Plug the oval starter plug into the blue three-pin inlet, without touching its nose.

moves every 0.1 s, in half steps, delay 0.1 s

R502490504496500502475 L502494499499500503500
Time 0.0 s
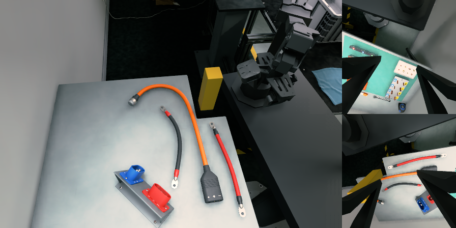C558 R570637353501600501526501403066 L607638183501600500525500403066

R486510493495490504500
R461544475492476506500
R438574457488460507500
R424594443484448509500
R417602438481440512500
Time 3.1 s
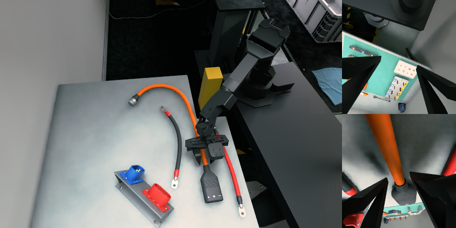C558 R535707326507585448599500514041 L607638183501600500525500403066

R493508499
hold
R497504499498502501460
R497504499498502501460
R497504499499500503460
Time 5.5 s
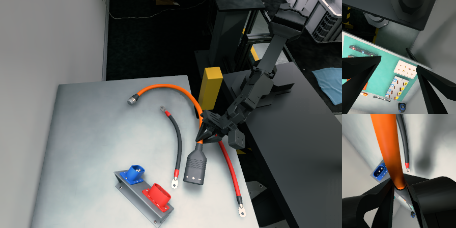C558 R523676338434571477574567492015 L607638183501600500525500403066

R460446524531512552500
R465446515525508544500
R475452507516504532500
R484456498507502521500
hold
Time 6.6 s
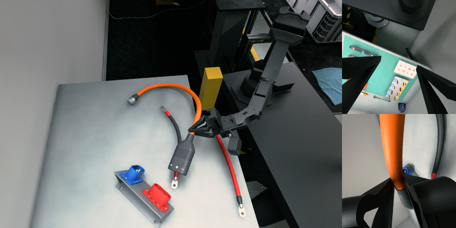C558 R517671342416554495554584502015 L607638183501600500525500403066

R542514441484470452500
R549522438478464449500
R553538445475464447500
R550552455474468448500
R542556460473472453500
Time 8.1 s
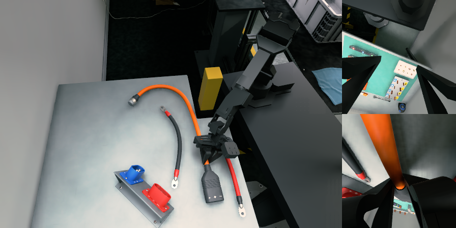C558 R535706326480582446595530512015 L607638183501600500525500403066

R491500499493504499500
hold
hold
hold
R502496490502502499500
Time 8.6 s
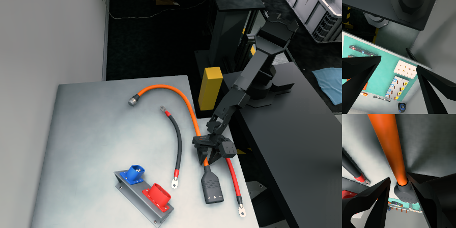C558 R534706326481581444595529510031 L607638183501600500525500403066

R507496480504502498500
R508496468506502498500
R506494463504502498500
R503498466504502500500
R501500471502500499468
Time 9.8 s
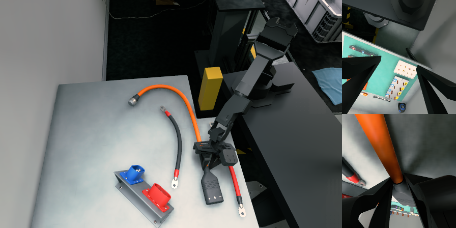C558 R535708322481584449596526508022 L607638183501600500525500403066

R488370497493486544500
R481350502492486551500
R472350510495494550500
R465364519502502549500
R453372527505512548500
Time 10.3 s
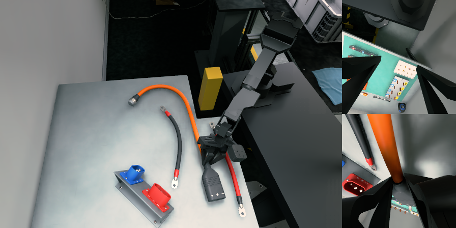C558 R532695323466580450588546514022 L607638183501600500525500403066

R439378530508520549500
R429404532512524549500
R424428535519526550500
R422438537522524551500
R421444540525522554500
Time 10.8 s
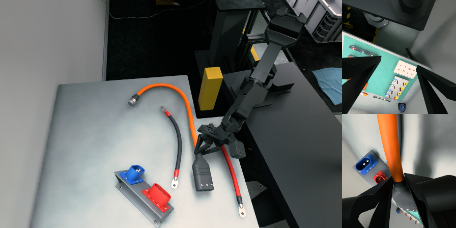C558 R522685331440573468575565508022 L607638183501600500525500403066

R426452540527518554500
R432454540527514554500
R441456536528510551500
R450460535527508547500
R461466530526504541500
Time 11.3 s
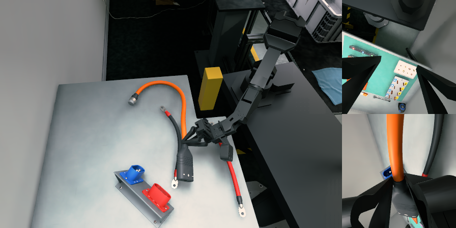C558 R510681338417554488553584512022 L607638183501600500525500403066

R470468521521502534500
R480470513
hold
hold
hold
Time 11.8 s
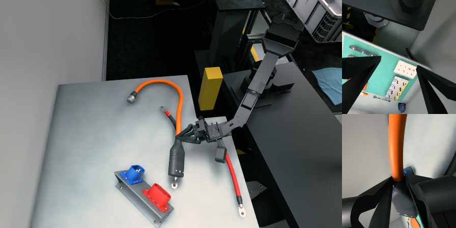C558 R506679341410542494541589519022 L607638183501600500525500403066

hold
hold
hold
R515460485491496493500
R538444466480490478500
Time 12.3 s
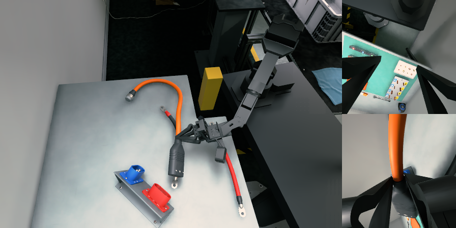C558 R506679341410542494541589519022 L607638183501600500525500403066

R557438450472484466500
R566426441466480462500
R567432443466480462500
R566446446466478462500
R563462449466478462500
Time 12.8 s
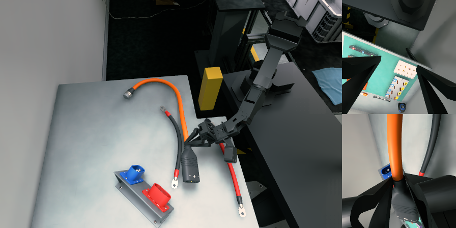C558 R517681334427566483564575516022 L607638183501600500525500403066

R561478454466480460500
R555506461469484459500
R550532465473486457500
R544542470475490461500
R536550472475494463500
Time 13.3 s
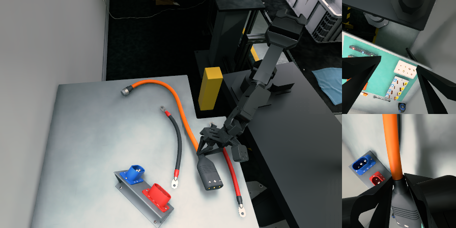C558 R529689327454582466583554516022 L607638183501600500525500403066

R527552476474500465500
R520548476476504469500
R514542481477508473500
R509540485481510476500
R506536489482510479500
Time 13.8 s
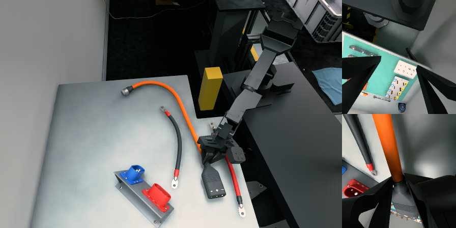C558 R535701324473585455593535511022 L607638183501600500525500403066

R502530490487510484513
R499518492489510489500
hold
hold
hold
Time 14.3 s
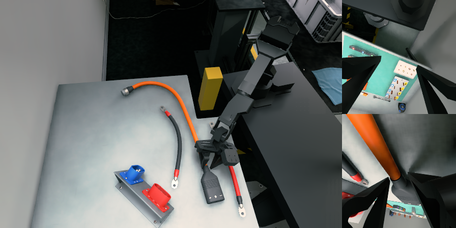C558 R535707323479585451596527505035 L607638183501600500525500403066

hold
R495492498499490498500
R491488495499478498500
R489486494498468496500
R486482493498464494500
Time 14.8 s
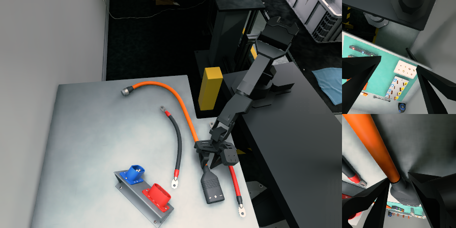C558 R535707323483585451596526512035 L607638183501600500525500403066

R487484495496466495500
R489488494496470495493
R489490494496478495500
R491492495497484497500
R491490495
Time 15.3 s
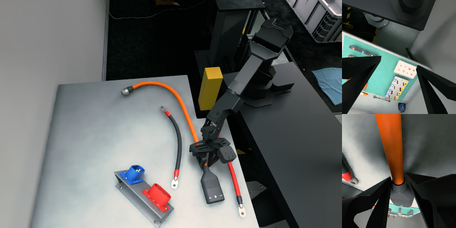C558 R535707323498586448592522533028 L607638183501600500525500403066

hold
hold
R491494499499498503500
R491496499501496502472
R492498501
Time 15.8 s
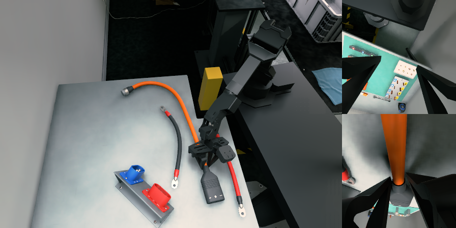C558 R535707323500585448591522536023 L607638183501600500525500403066

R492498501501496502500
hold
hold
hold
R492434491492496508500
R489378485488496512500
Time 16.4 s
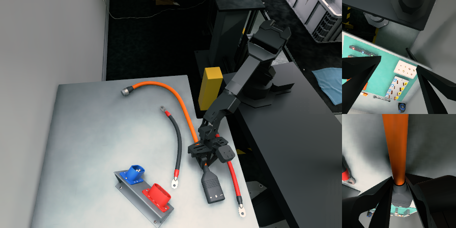C558 R534707323500586449590522537021 L607638183501600500525500403066

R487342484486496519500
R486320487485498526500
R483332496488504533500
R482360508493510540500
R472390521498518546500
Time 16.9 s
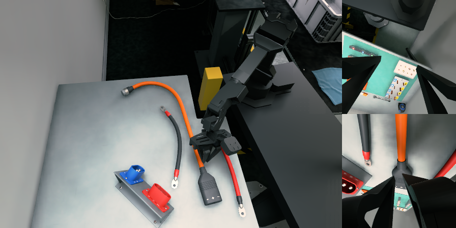C558 R532688323491585448588531536000 L607638183501600500525500403066

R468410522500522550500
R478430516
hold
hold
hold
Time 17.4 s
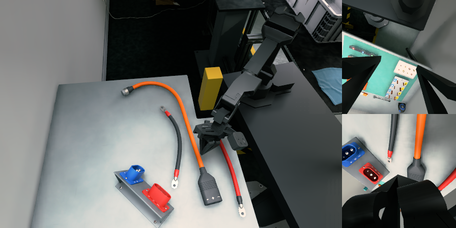C558 R528681326470583452583547529000 L607638183501600500525500403066

R498480496495500504500
hold
hold
R499480498
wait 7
R506510493498500496536
R512540488499498492500
R511560485501498487500
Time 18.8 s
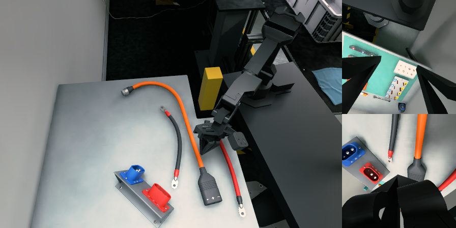C558 R529683325471583452584546529028 L607638183501600500525500403066

R508568483502498484500
R504564485503498481500
R502558488503498481500
R499550487503496481500
R499542487501496482500
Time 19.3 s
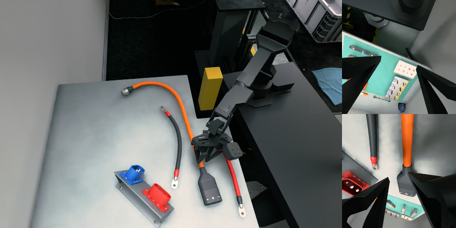C558 R531697323483588455588534533036 L607638183501600500525500403066

R499536487500496480500
R500530489500496480500
R498522490501496482500
R496514491500496485500
R493504490
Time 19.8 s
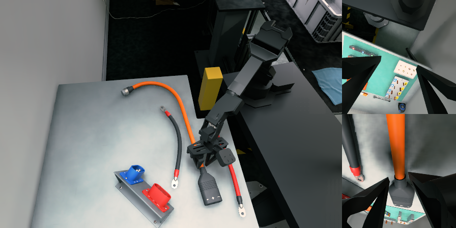C558 R532705322497590457591521536036 L607638183501600500525500403066

R494496492
hold
hold
hold
R492496492498500501492
R491502493499502498500
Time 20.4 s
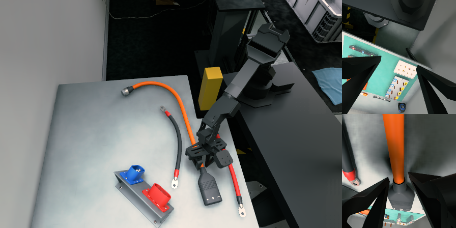C558 R532707322499590457591518537035 L607638183501600500525500403066

R491502493
R491498495500502500472
R491496495498500501500
hold
R493494494
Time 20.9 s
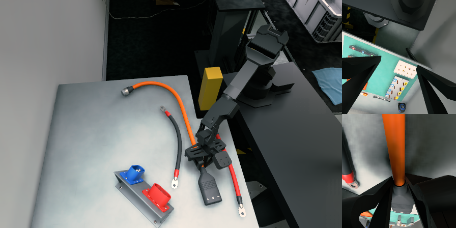C558 R532708322500591458591517537021 L607638183501600500525500403066

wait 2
R493448490497500508500
R492408486497500512500
R495390487498500516500
R493380488497498519500
R495378487
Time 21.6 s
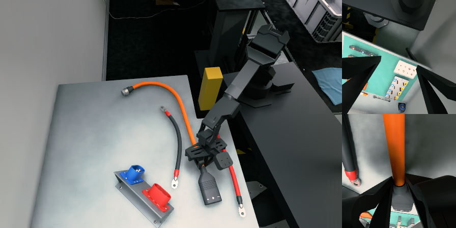C558 R532704322499593462591517538021 L607638183501600500525500403066

R495386487490498517500
R496400486
hold
R496422486
hold
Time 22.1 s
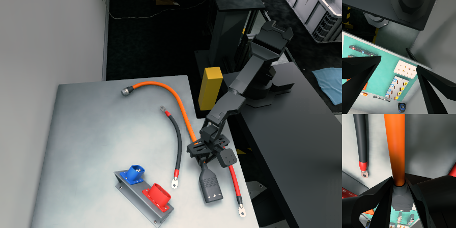C558 R532698323496593464590519539021 L607638183501600500525500403066

R495422487
R487400490483500516500
R480374493481502521500
R476362499480506530500
R475366508483510538500
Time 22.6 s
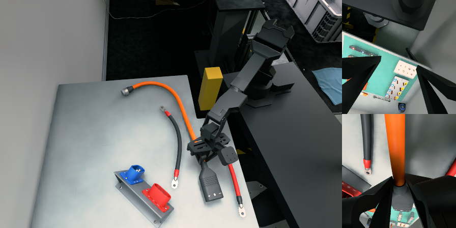C558 R530693323492592462590523538021 L607638183501600500525500403066

R470378517486516549500
R467392525492522558500
R461402530498526566500
R457412531506526569500
R452436536515524572500
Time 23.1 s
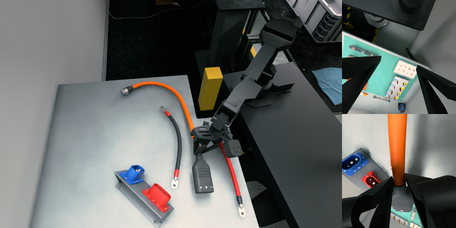C558 R524683328458585468583550524021 L607638183501600500525500403066

R447460540526522571500
R446462542530520574500
R445458543533518573500
R446460541536516569500
R447456538536512563500
